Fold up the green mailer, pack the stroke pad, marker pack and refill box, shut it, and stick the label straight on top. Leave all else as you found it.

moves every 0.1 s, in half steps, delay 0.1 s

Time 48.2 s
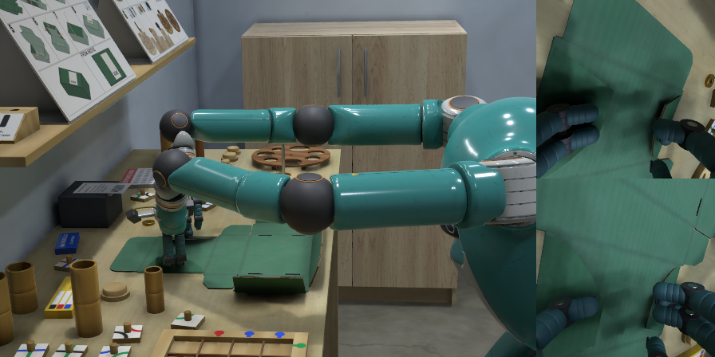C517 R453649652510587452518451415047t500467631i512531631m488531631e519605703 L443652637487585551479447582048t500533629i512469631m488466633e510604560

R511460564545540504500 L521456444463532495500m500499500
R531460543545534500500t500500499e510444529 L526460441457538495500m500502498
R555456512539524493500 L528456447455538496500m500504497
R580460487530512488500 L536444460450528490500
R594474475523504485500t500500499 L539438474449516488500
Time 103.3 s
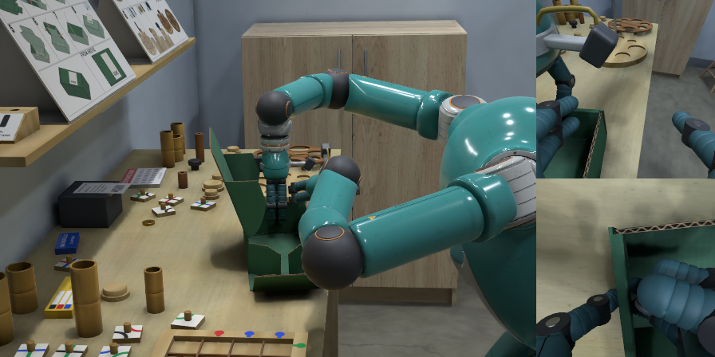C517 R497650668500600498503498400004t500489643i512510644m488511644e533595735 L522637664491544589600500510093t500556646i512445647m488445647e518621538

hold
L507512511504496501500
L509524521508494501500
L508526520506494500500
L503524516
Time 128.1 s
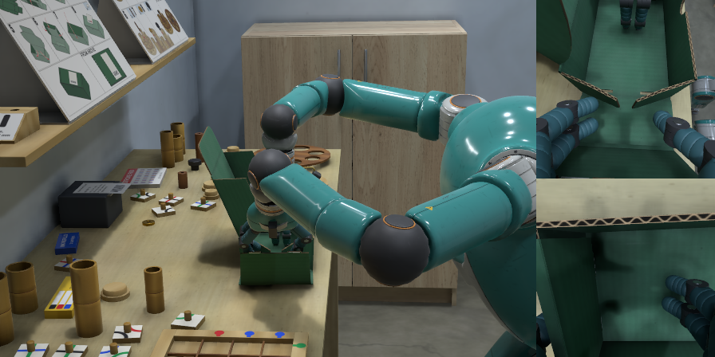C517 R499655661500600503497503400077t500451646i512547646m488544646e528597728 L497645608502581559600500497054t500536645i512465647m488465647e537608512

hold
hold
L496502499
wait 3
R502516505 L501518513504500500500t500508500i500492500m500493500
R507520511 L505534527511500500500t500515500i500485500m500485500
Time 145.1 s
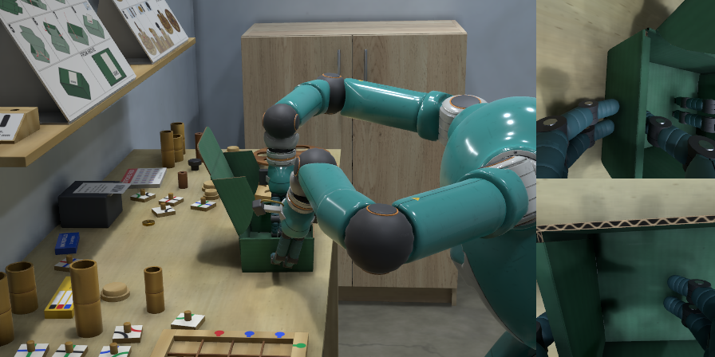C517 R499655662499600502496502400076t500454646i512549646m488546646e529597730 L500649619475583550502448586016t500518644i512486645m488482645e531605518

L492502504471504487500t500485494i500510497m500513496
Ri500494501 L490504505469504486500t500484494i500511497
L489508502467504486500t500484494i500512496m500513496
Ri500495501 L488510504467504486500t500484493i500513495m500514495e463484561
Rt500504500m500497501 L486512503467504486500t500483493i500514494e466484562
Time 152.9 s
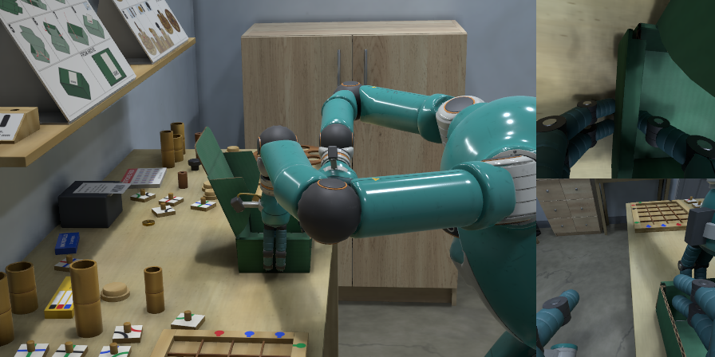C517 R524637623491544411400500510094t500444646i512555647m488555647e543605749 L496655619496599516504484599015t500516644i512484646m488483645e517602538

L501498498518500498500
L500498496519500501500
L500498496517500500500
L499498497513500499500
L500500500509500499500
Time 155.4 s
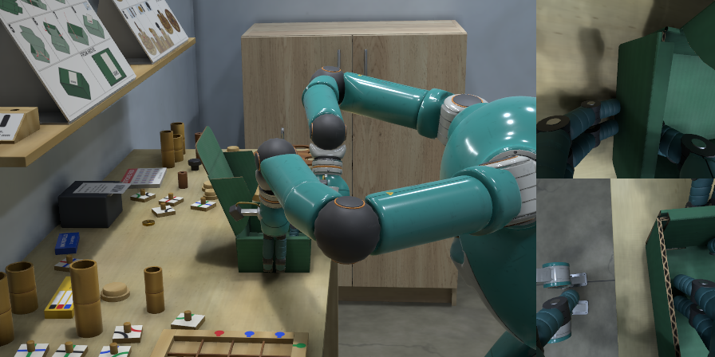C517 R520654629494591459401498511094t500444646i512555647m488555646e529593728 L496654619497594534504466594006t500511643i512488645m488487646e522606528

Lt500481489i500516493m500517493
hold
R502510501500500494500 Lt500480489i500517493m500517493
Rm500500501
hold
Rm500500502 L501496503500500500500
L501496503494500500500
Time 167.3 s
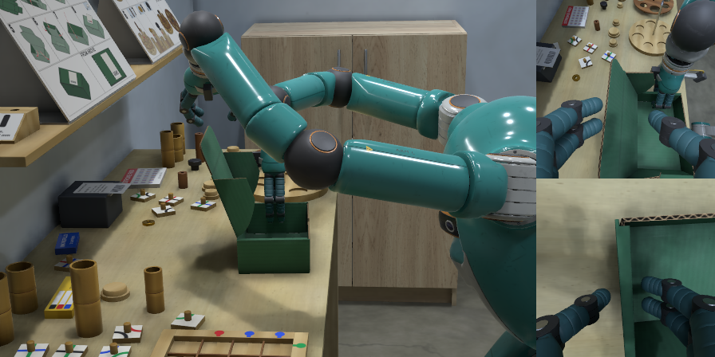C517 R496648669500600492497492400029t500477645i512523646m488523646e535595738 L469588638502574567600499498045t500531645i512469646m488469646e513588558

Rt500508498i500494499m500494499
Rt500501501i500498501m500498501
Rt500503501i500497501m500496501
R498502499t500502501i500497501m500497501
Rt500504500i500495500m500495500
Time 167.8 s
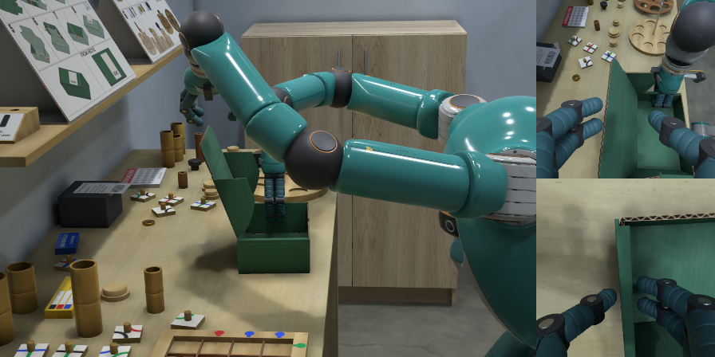C517 R496649669500600492497492400019t500482645i512519646m488519647e535595738 L469588638502574567600499498045t500531645i512469646m488469646e513588558

R500504500t500505500i500495500m500494500
Rt500504500i500495500m500494500
R500502500t500504500i500495500m500495500
R501502498t500505500i500495500m500494500
R501504498t500499500i500497500m500499500
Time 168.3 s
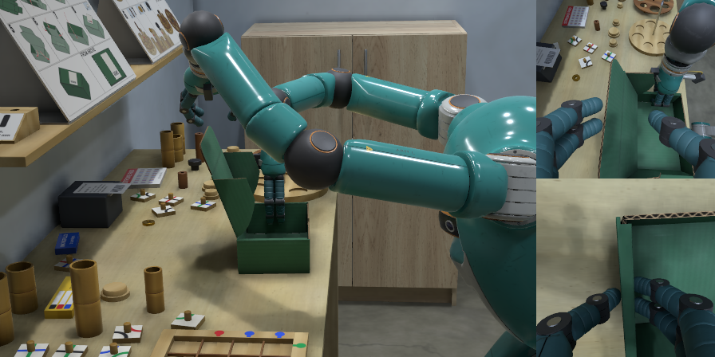C517 R496649669500600492497492400008t500487645i512513647m488512647e535595738 L469588638502574567600499498045t500531645i512469646m488469646e513588558

Rt500507496i500494497m500493497
Rt500515492i500489495m500488494
Rt500522489i500485493m500484492
Rt500520490
L496502500t500496500i500504500m500504500
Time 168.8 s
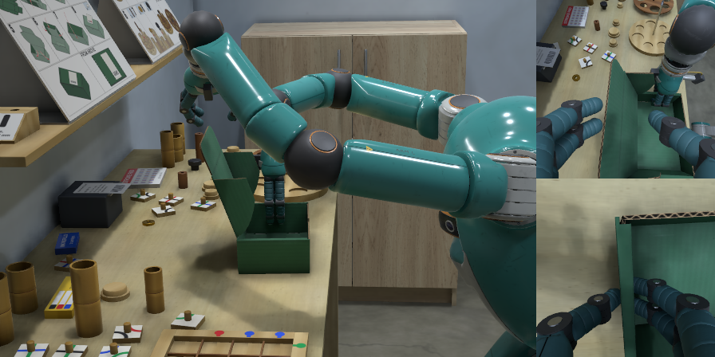C517 R496650669500600492497492400004t500489645i512510646m488510646e535596738 L469588638502574567600499498045t500531645i512469646m488469646e513588558

L476514502t500495500i500505500m500505500
L461528502t500495500
L471540502t500495500i500505500m500505500
L491546501i500502500m500502500
L504546500t500491498i500507499m500507499
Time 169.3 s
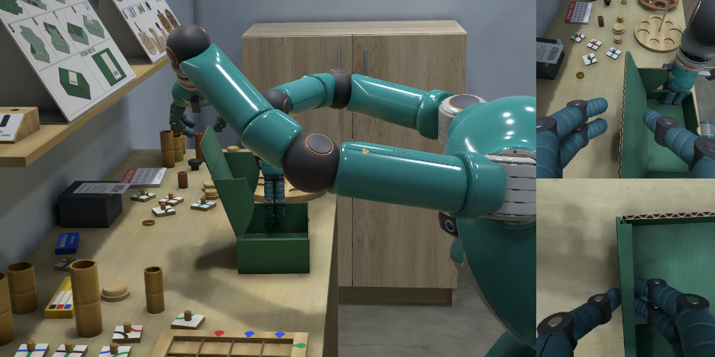C517 R496650669500600492497492400004t500489645i512510646m488510646e535596738 L464594639502575567600499498033t500525645i512475646m488475646e512590560

L511542498t500498500i500501500m500501500
L509526499t500493498i500506499m500506499
Lt500504501i500499501m500499501
hold
hold
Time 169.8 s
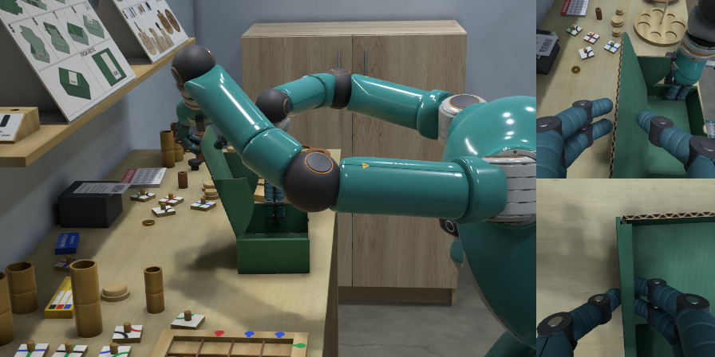C517 R496650669500600492497492400004t500489645i512510646m488510646e535596738 L465602639502574567600499498026t500522645i512478646m488478647e512596556

Lt500497500i500504500m500504500
Lt500495500i500505500m500506500
Li500506500
Lt500496500i500505500m500505500
Lt500496500i500505500m500506500
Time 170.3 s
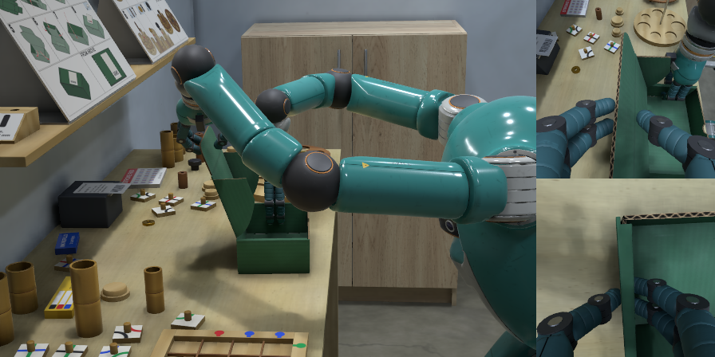C517 R496650669500600492497492400004t500489645i512510646m488510646e535596738 L465602639502574567600499498019t500519645i512483647m488483647e512596556

Lt500495500i500505500
Lt500496500i500505500m500506500
Lt500496500i500506500m500506500
Lt500495500i500506500m500506500
Li500506500m500506500
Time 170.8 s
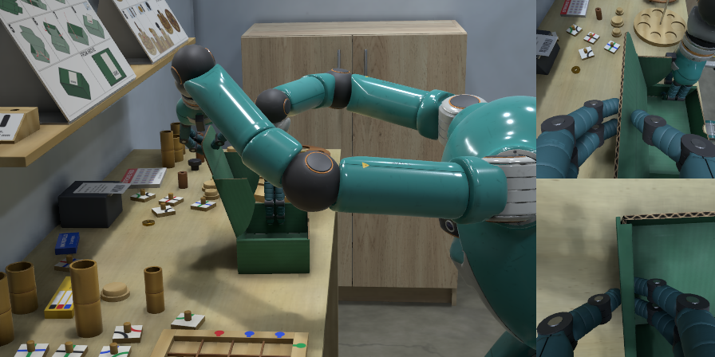C517 R496650669500600492497492400004t500489645i512510646m488510646e535596738 L465602639502574567600499498004t500512645i512490647m488491647e512596556

Lt500495500i500506499
Lt500496498i500505498m500504498
Lt500486493i500512494m500510495
Lt500478486i500519489m500516490
Lt500476486i500520489m500516491
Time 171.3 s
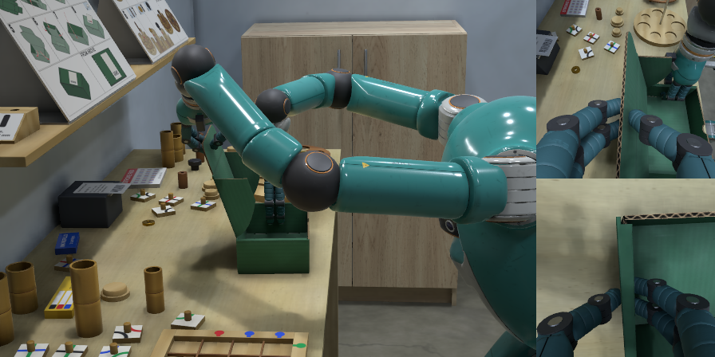C517 R496650669500600492497492400004t500489645i512510646m488510646e535596738 L465602639502574567600499498000t500510645i512493647m488496646e512596556

Lt500476486i500521489m500517491
L500498500501500503500t500477487
L509496499501500515500
L518496498500500528500
L516498497501500532500
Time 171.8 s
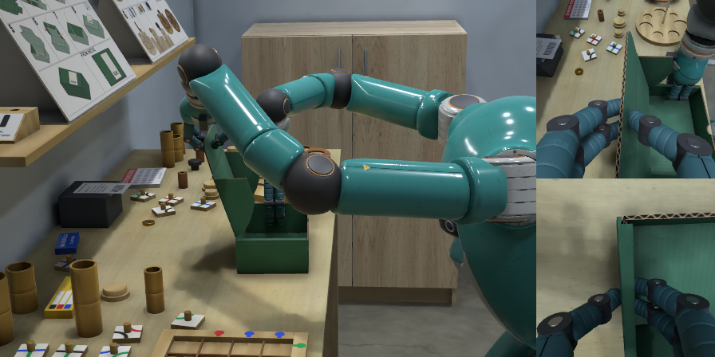C517 R496650669500600491497492400004t500489645i512510646m488510646e535596738 L467601639494574567600510498000t500509644i512493647m488497645e512597551

L505504498501500532500
L492512499500500534500
L481520499499500536500
L475532499499500536500i500524487m500515492e509522471
R499500502e503494503 L475542497499500536500e513524466
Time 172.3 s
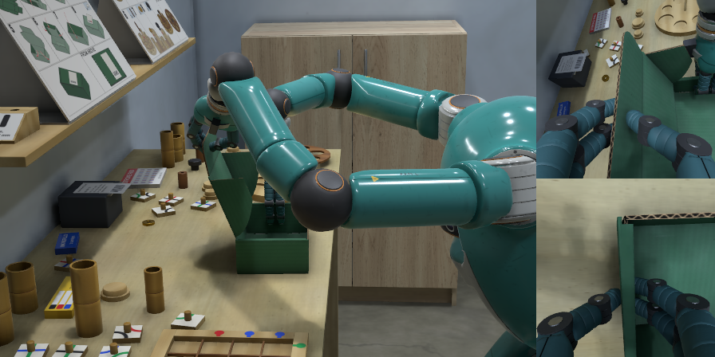C517 R496650669500600491497491400004t500489645i512510646m488510646e535596738 L465603639473568568592538499000t500508644i512489648m488497645e514600545

L484548498498500535500t500479489i500528485e512532468
L493554497497500537500e515536465
L501560496498500535500t500481490m500518491
L507556498498500535500
L509560499498500533500
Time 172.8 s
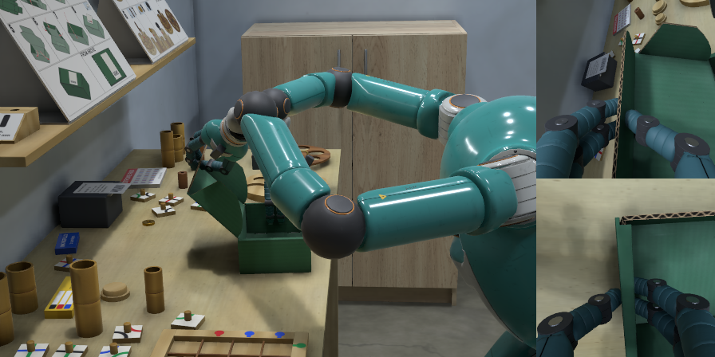C517 R496650669500600492497492400004t500490644i512510646m488510646e535595738 L462612639451554568573568500000t500507644i512491647m488495646e518608536

L506560500499500532500t500480488i500523487m500520489
L500558500499500525500i500521489
L498556499499500521500
L502548501497502518500
L509538505499502515500i500523487m500521489
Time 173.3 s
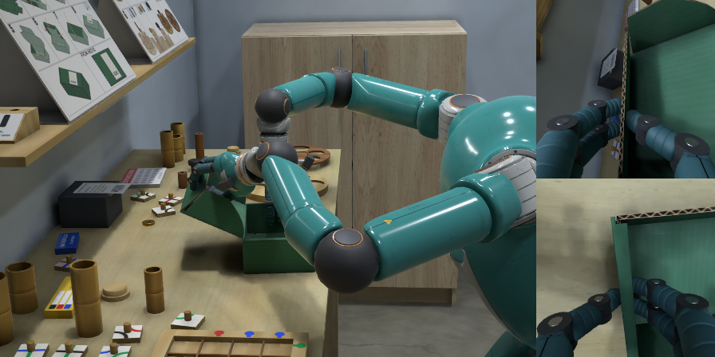C517 R496650669501600492497492400004t500489645i512509646m488510646e535595738 L462623638437538568552586500000t500506644i512491647m488494646e522619530

L510528508500502506500t500482489i500526486
L512518509t500480488i500524488m500520490
L511496510499504487500
L514474509498504478500
L516458508498502476500
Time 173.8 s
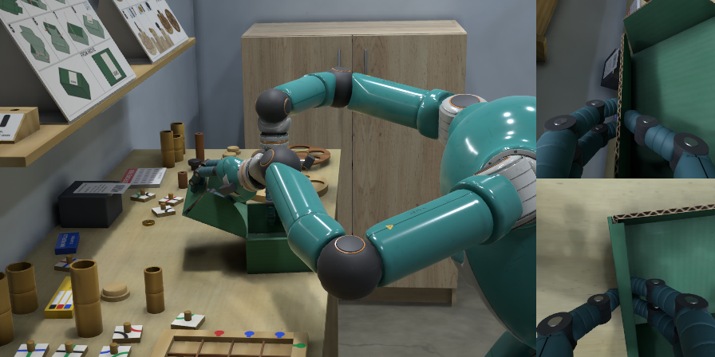C517 R497650669501600492497492400004t500489645i512509646m488510646e535595738 L463622638438539568552585499000t500506644i512491647m488493646e523618529

L518452504499500474500i500520490m500521489
L518452503499502474500
L516458502498502476500
L512476502499500485500
L504494501500500494500
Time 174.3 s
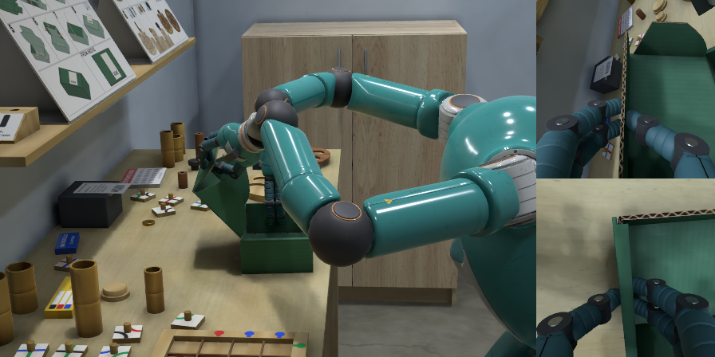C517 R496650669500600492497492400004t500489645i512510646m488510646e535595738 L468610638447550568568573499000t500507644i512492647m488494646e520608532

hold
hold
L504496501500500496500t500483491i500515494m500516493
L506490500498500493500t500494497i500505498m500506498
L508486501500500494500t500501500i500499500m500499500
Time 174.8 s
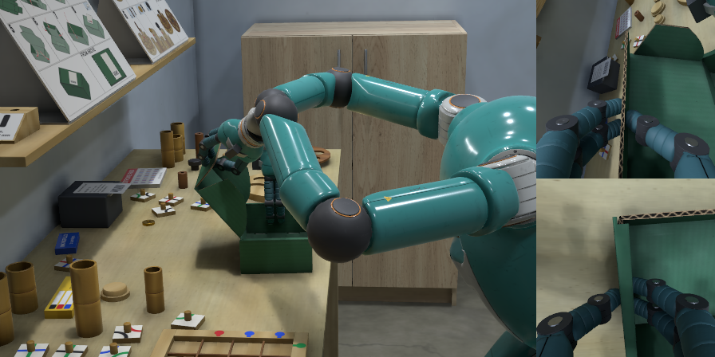C517 R496650669500600492497492400004t500489645i512510646m488510646e535595738 L469609638449552568570571498000t500507644i512491647m488493647e520607532

L510482502t500502500i500498500m500498500
L523470500t500503500i500497500m500497500
L535456498t500504500i500496500m500496500
L545446500t500514500i500488499m500487499
L545446500t500521501i500481500m500479500
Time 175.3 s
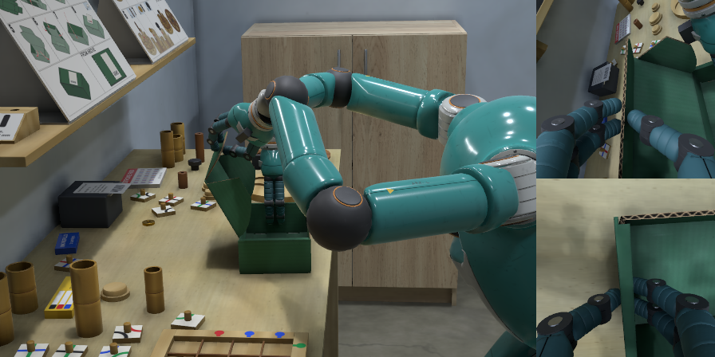C517 R496650669500600492497492400004t500489645i512510646m488510646e535595738 L476600638449553568571570499009t500513645i512486647m488488647e520601532

L528464500t500526501i500477500m500474500
Li500482500
L500500500
Lt500504500
Rt500515493i500489495m500488495 Lt500503500i500496500m500497500
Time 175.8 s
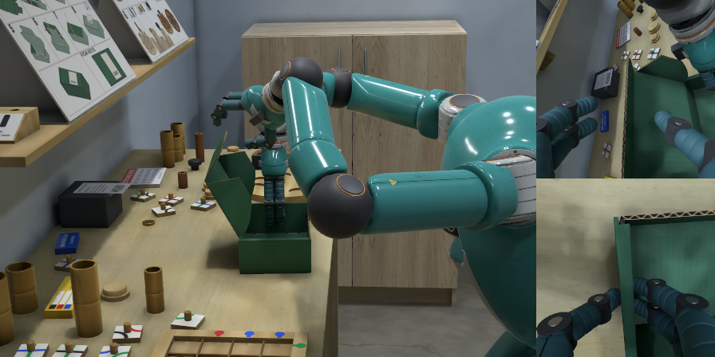C517 R496650669500600492497492400004t500489645i512510646m488510646e535595738 L480595638449553568571570499059t500539646i512463647m488463647e520599533

Rt500505498i500496499m500496499 Lt500510500i500489500m500489500
Rt500499500i500501500m500501500 Lt500518500i500481500m500481500
Rt500498500i500502500m500502500 Lt500522500i500475500m500476500
Rt500497500i500503500m500503500 Lt500527500i500474500m500472500
Rt500496500i500504500m500504500 Lt500526496i500476496m500475496
Rt500487500i500513500m500512500 Lt500528490i500472489m500472489
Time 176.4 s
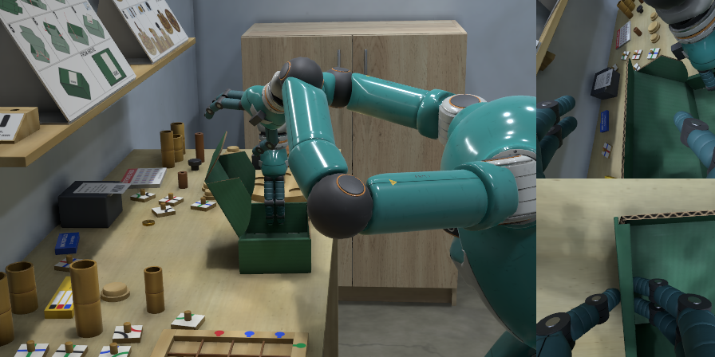C517 R496650669500600492497492400009t500486645i512512647m488512647e535595738 L480595638449553568571570499106t500562646i512438648m488438648e520599533

Rt500480500i500520500m500520500 Lt500521488i500479488m500480488
Rt500474500i500525500m500525500 Lt500514492i500485491
Rt500480500i500521500m500521500
hold
Lt500501499
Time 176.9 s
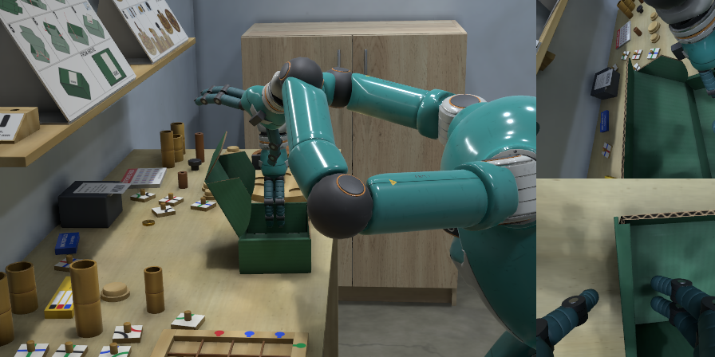C517 R496650669500600492497492400058t500461645i512536647m488536647e535595738 L480595638449553568571570499126t500591635i512410636m488410636e520599533

Lm500499500
hold
Rm500501500
hold
R503496499499500502500 L503500497501498498500
R517478500504500506500 L521502484503484480500
R532458501507500509500 L541504470506468460500
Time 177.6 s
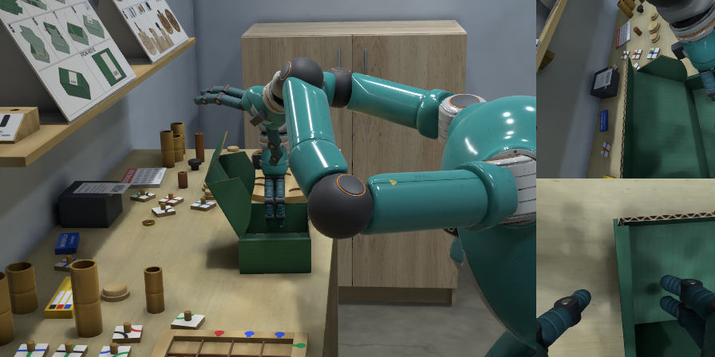C517 R497649669499600492497492400069t500456645i512542647m488542647e535595738 L480596638449554567573568501126t500592634i512409636m488409635e520599532

R540448502508500512500 L550506463507460452500
R542448507507502511500 L550508463508460450500
R543454529496510505500 L547508464508460450500e512470492
R543462557485520501500e573482568 L547508464506458449500
R544470578475528499500e606490588 L546512472505456453500
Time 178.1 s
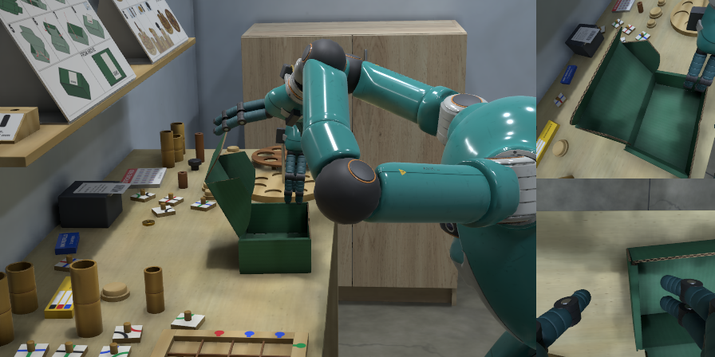C517 R507636673491599494493493401069t500456645i512542647m488543647e541588743 L493598627456572554589529535126t500592634i512409636m488409635e523592530

R543474584468532494500e627492588 L544516480503454456500
R547474581467538490500 L538524491500450460500
R551466575471542485500 L532530501494448464500
R558462568474546478500 L527538512491444467500
R560458563477548475500 L523540519489442472500
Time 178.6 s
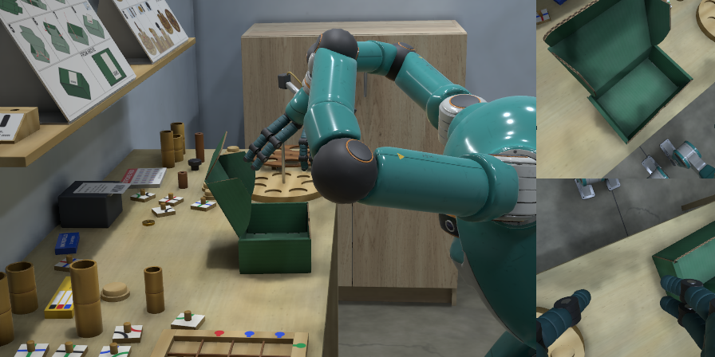C517 R521627694492595470458470415069t500456645i512542647m488543647e574585764 L504605623465587534568498573126t500592634i512409636m488409635e522586534

R561456559478550473500 L521542523486442474500
R562454557478550473500 L521542525486442474500e487464563
R561454559479550471500 L520540527486442474500e497450559
R563454560479548471500 L520524522488446476500e501454556
R564456558478548473500e594502488 L513480516490460481500e511448545
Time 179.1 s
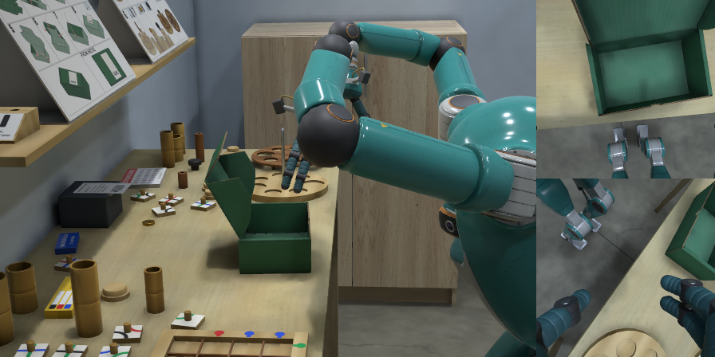C517 R539613712497587451414473456069t500456645i512542647m488543647e609582766 L511616629479598504514499599126t500592634i512409636m488409635e517575554

R559458554477546475500 L509442510493476489500e521440529
R537474533487528484500 L507452505498488495500e516460514
R513492511496510492500 L502482501
L496500499
hold
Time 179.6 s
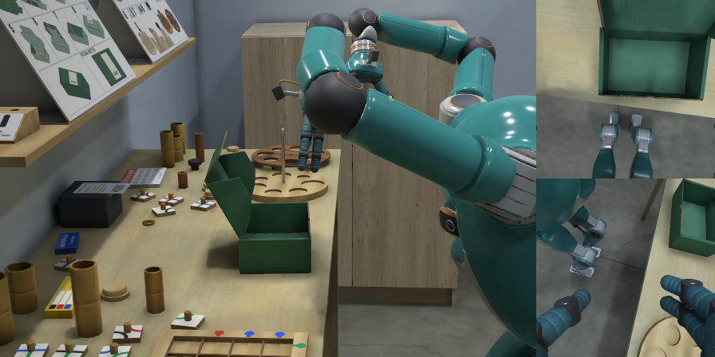C517 R548607719496582443404481479069t500456645i512542647m488543647e621583764 L512608630484599498502502600126t500592634i512409636m488409635e520567558

hold
hold
B501499498
B504498491
B509495481
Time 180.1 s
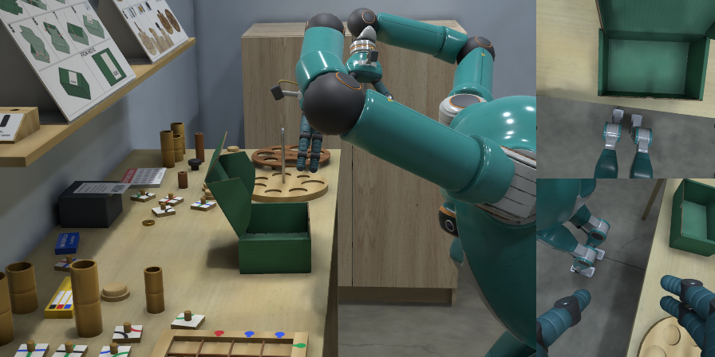C517 R548607720496582443404481479069t500456645i512542647m488543647e621583764 L512608631484599499502502600126t500592634i512409636m488409635e520567559

B513492471
B518489462
B522487454
B525485446
B527482439
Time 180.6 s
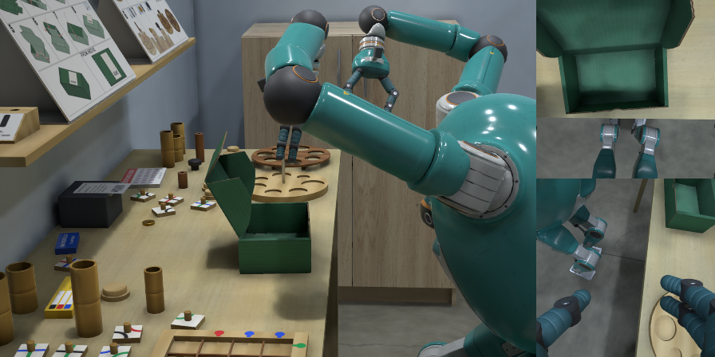C517 R552607735488582444402481493069t500456645i512542647m488543647e629583768 L505608652484599501516502599126t500592634i512409636m488409635e505567577

B530480433
B533479427
B534478425
B535477422
B536476420
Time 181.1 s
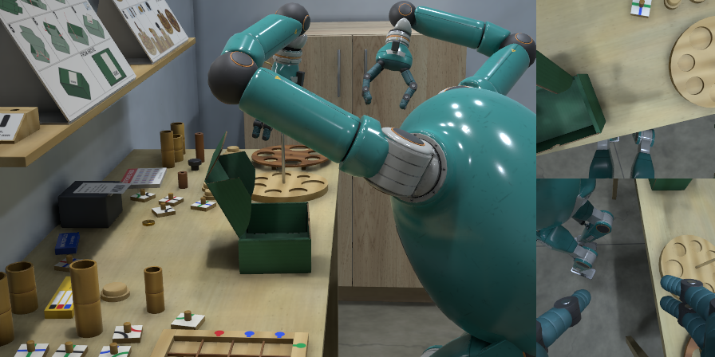C517 R569607766472582450404481522069t500456645i512542647m488543647e654583775 L499608700485599505544502590126t500592634i512409636m488409635e476567632

B536476419
B536476421
B535477424
B533479428
B530481432
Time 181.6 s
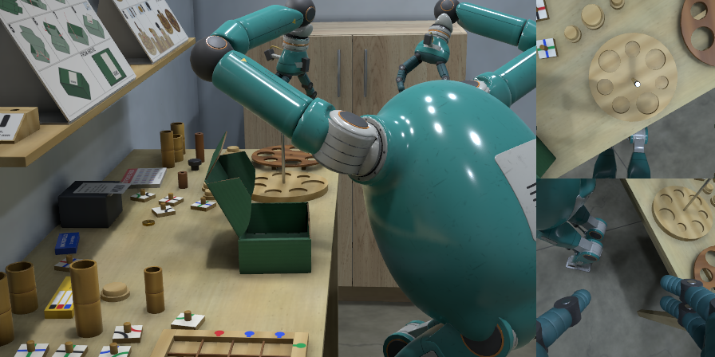C517 R592607788460582459414481547069t500456645i512542647m488543647e674583774 L507608744487599509567502574126t500592634i512409636m488409635e467567679

B527482438
B525484444
B522486453
B518489461
B514492470
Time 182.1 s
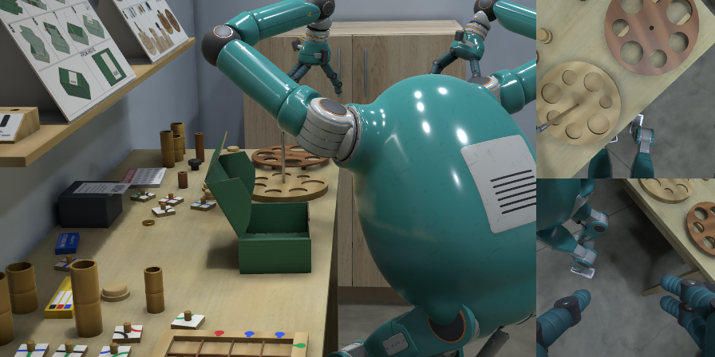C517 R615607802451582469426481565069t500456645i512542647m488543647e694583769 L523608778489599511582502557126t500592634i512409636m488409635e469567729

B510495479
B505497489
hold
hold
hold
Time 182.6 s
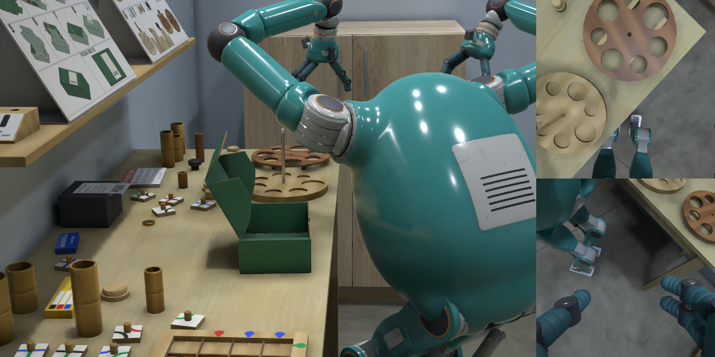C517 R620607803450582471429481568069t500456645i512542647m488543647e697583767 L526608783490599512584502554126t500592634i512409636m488409635e471567736

hold
hold
hold
hold
L462516492500486500500
L422534486500474500500
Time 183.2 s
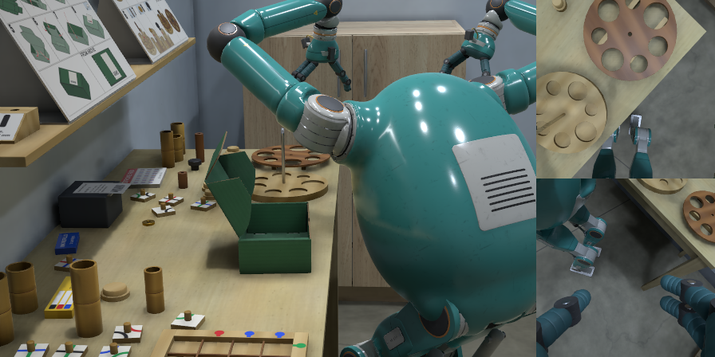C517 R620607803450582471429481568069t500456645i512542647m488543647e697583767 L525608783490599512584502555126t500592634i512409636m488409635e469568734

L404540483500470500500
L406538482500468500500
L410538484500468500500
L412538484500470500500e460520442
L410538484500470500500
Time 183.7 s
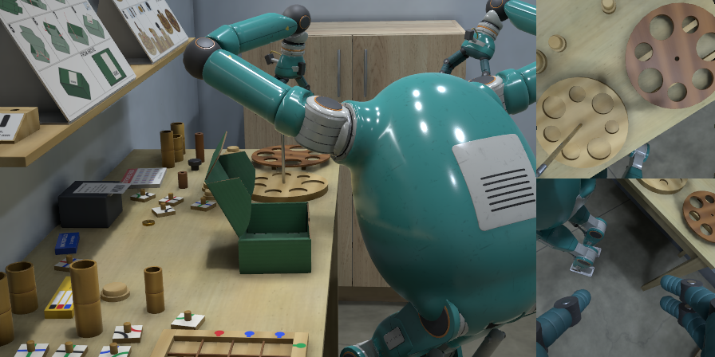C517 R620607803450582471429481568069t500456645i512542647m488543647e697583767 L502618779487599509566502575126t500592634i512409636m488409635e456574723

L408538483499470502500
L408540483499468502500
L408540483500468500500
L408538483500470500500
L408538483500470500500
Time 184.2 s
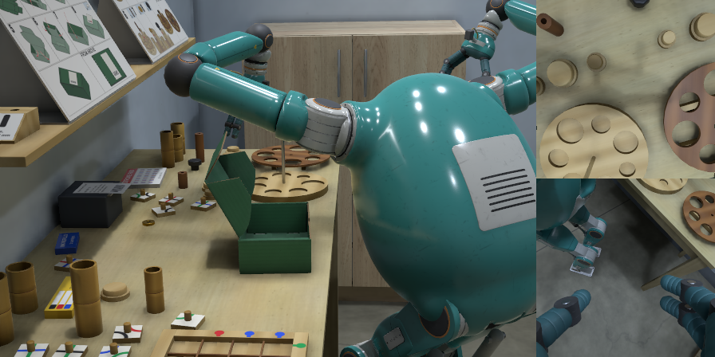C517 R620607803450582471429481568069t500456645i512542647m488543647e697583767 L475630774486599504539502592126t500592634i512409636m488409635e447582705

L408538483499468502500e487512459
L408538483501468503500
L410538484502470501500
L407538485501470503500
L407528491500476511500
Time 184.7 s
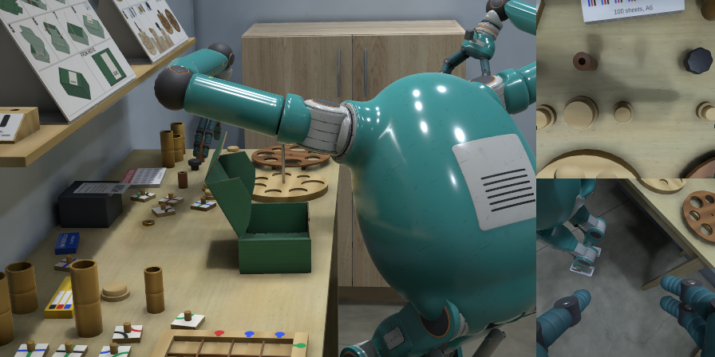C517 R620607803450582471429481568069t500456645i512542647m488543647e697583767 L452639770485599501514501599126t500592634i512409636m488409635e444586696

L407520497501484520500
L407510504502492530500
L404504507500498540500
L405502509500500545500e501500509
L413502510499502542500
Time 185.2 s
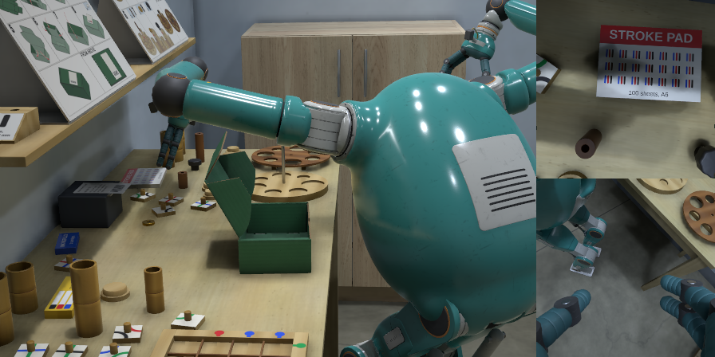C517 R620607803450582471429481568069t500456645i512542647m488543647e697583767 L423644769460592498500502600126t500592634i512409636m488409635e443588695

L447500506500502528500
L484500503
hold
hold
L492522516499500491500
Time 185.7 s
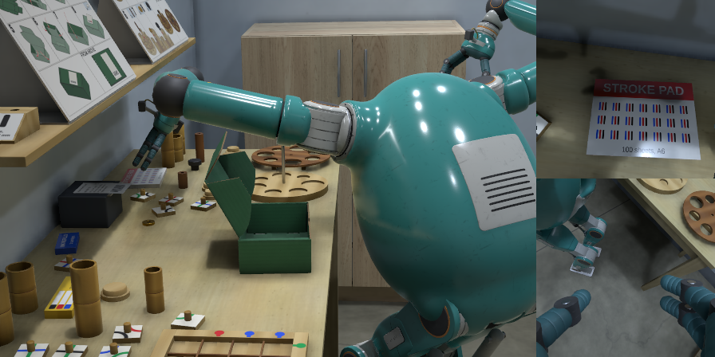C517 R620607803450582471429481568069t500456645i512542647m488543647e697583767 L413644770446584499500501600126t500592634i512409636m488409635e443589696

L483542528499500480500
L486548531500500470500
L493540525502500467500
L497534514501500468500
L498530506502500471500
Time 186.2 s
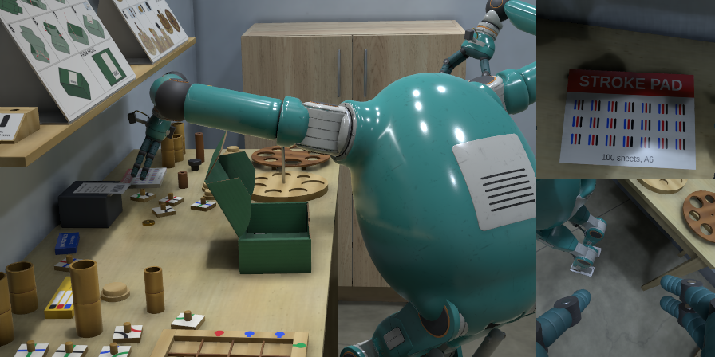C517 R620607803450582471429481568069t500456645i512542647m488543647e697583767 L411654777466594499500502600126t500592634i512409636m488409635e444594704

L497530503501500475500
L497526501500500477500
L497516501501500485500
hold
hold
